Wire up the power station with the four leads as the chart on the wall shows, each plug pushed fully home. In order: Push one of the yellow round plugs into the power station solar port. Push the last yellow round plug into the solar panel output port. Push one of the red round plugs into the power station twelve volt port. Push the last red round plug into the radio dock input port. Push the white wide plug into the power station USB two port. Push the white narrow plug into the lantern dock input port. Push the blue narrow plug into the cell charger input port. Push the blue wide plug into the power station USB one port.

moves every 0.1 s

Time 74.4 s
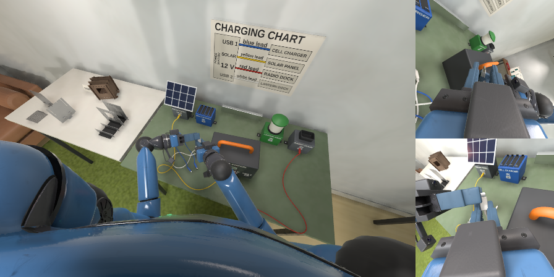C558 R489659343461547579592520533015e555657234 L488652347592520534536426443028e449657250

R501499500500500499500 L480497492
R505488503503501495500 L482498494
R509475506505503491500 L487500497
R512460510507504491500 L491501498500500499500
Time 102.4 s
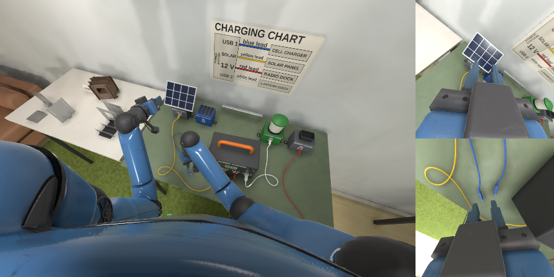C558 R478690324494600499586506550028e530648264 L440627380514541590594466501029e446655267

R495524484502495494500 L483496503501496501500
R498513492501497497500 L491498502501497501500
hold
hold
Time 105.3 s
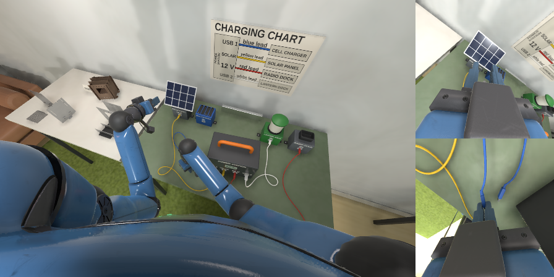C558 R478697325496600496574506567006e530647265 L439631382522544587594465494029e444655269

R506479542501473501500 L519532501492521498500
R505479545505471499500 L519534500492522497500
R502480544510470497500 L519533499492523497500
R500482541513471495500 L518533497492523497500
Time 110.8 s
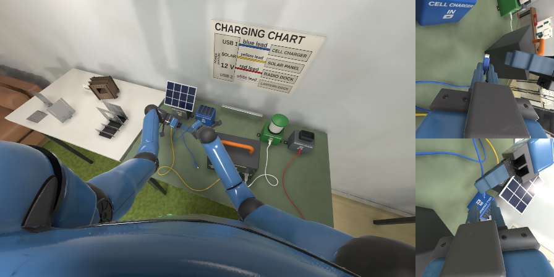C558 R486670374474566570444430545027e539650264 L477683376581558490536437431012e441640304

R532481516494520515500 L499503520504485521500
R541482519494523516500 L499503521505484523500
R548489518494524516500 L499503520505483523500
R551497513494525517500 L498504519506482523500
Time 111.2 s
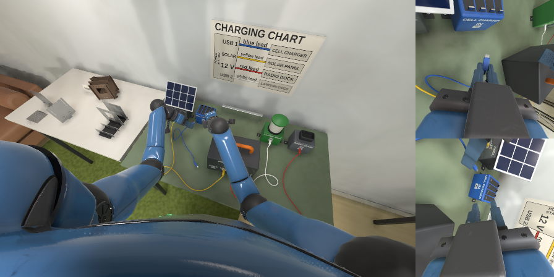C558 R503663381482568571479426564027e542649268 L476684385557581511570459441012e447644298

R552503507494525516500 L497505518506483523500
R549507503495523515500 L496507516505484522500
R544509501495521513500 L496510513505485520500
R535509500496517510500 L497511510504488515500
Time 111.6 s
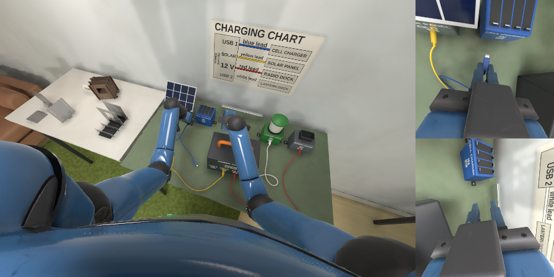C558 R524665383491570570521432571027e547649268 L475686392523593529591490459012e453645296

R525506500497512507500 L498510507503492510500
R513504500499507503500 L498506504501496506500
R503502500
hold
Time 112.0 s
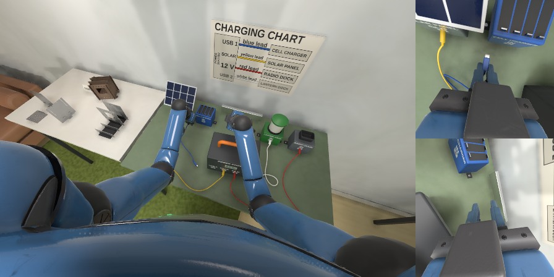C558 R531666383494571570534436569027e549650267 L474689394511594532594500466012e455645296

L500502499
L503503499
L515511498
L526520498
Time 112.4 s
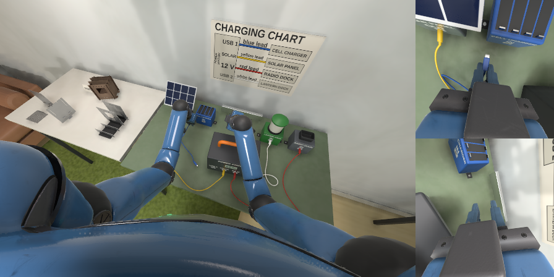C558 R531666383495571570533435569027e549650267 L477691393512594532594500466012e457645296

L528521500
L524518502
L518515505
L513512506
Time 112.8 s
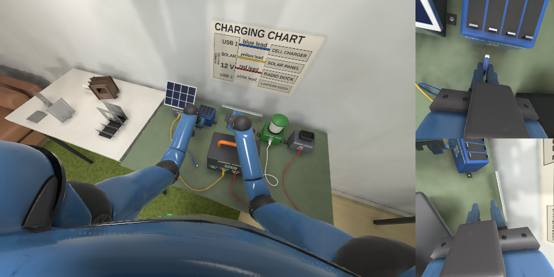C558 R531666383495571570533435569027e548650267 L486698394511594532594500466012e461643298

L509509507
L506507506
L503504503
hold
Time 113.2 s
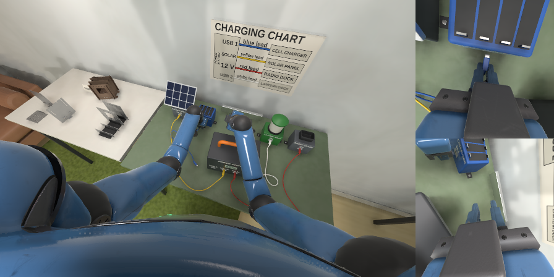C558 R531666383495571570533435569027e549650267 L490701396512594532594500466012e462641301

L500500501
hold
hold
L501501503
L501501506
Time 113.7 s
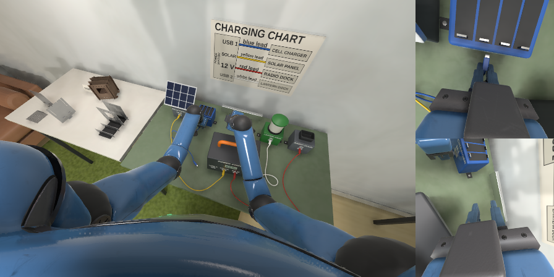C558 R531666383495571570533435569027e549650267 L490701397512594532594500466012e463641301

L502501507
L502501506
L502501507
hold
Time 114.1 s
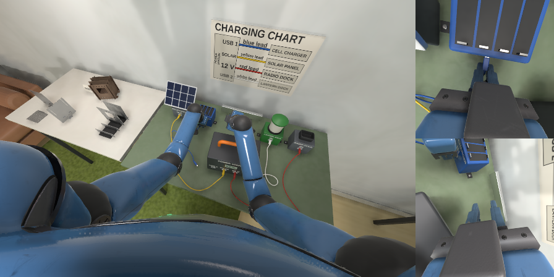C558 R531666384495571570533435569027e549650268 L491701399511594531594500466012e463639305

L502501506
L503502507
hold
L502501506
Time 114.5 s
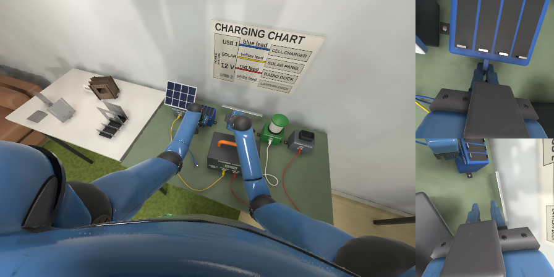C558 R531666384495571570533435569027e549650268 L491701400511594531594500466012e464638305

L502501506
L502501507
L503501508
hold
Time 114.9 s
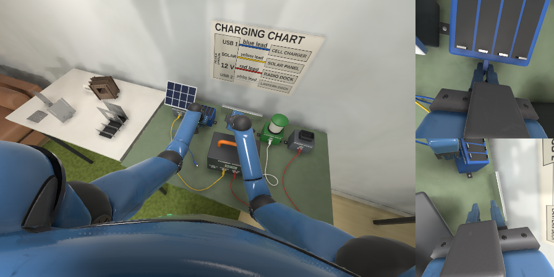C558 R531666384495571570533435569027e549650268 L491701401511594531594500466012e464638307

hold
L501502502501500500500
L501502502502500499517
hold
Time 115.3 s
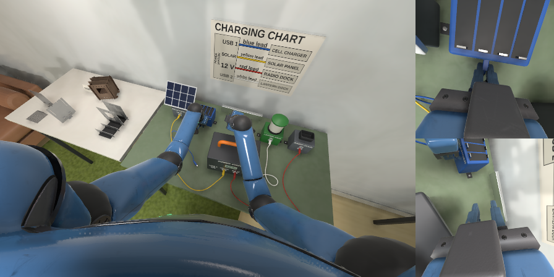C558 R531666383495571570533435569027e549650267 L491701399511594532594500466012e463639304

hold
hold
hold
hold
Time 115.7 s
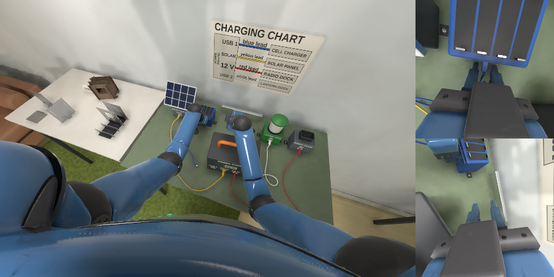C558 R531666383495571570533435569027e549650267 L491701400512594532594500466029e463638304

hold
hold
hold
L499496497
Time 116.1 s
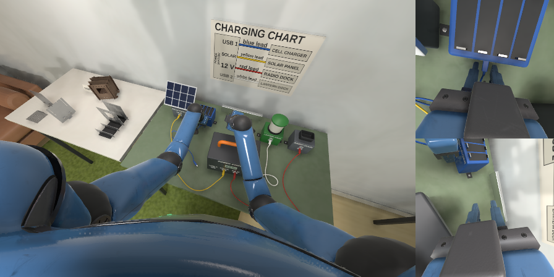C558 R531666383495571570533435569027e549650267 L491701400512594532594500466029e463638304

L498490494
L497485491
R498500499499500501500 L495481489
R489496495496502502500 L493482490502498500500
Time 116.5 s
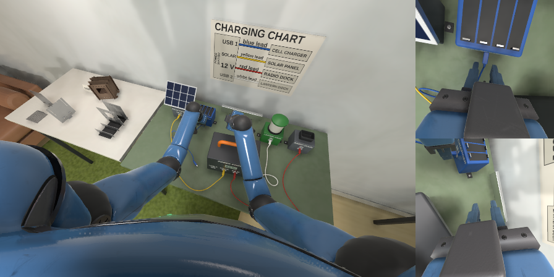C558 R531666383494572569534436569027e549650268 L489694396512594533594500466029e462642300

R478491490493504502500 L490484492503496500500
R466487485489507504500 L481484492505494499500
R457487479486509505500 L471481492507492499500
R452492473483510505500 L463480492508491499500
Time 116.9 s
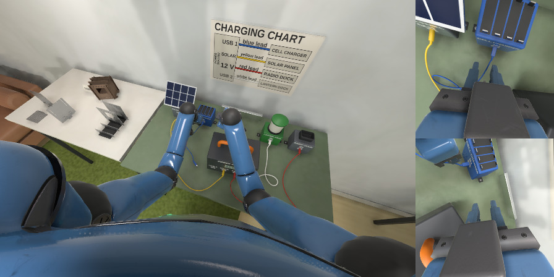C558 R517661377496581558544449574027e542647273 L481686392510591541597501475029e458647291

R451500468482511506500 L458480493508491499500
R453511464482511506500 L455481493508491500500
R458521462481511505500 L454482494509490500500
R466530459481512504500 L454483494509490500500
